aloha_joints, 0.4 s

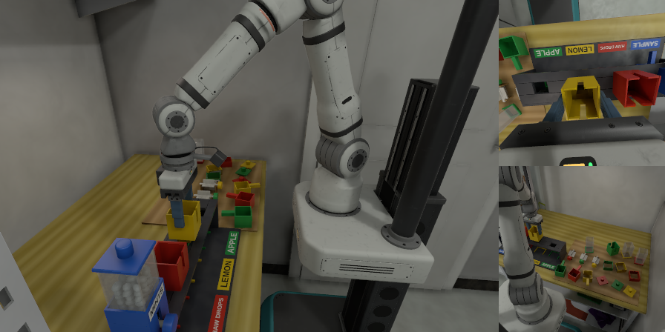R joints -29 17 116 0 47 28, 452 216 194, 0 0 -100, -1 100 0, 59. Torso joints 504. Base. Camera 275 688 549, 6 -90 -43, -100 -8 2
[-0.504, 0.298, 2.033, 0.001, 0.812, 0.495, 0.54, 0.504, 0.000, 0.000, 0.000]

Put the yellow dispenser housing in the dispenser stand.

[-0.503, 0.331, 2.053, 0.002, 0.758, 0.494, 0.47, 0.504, 0.000, 0.000, 0.000]
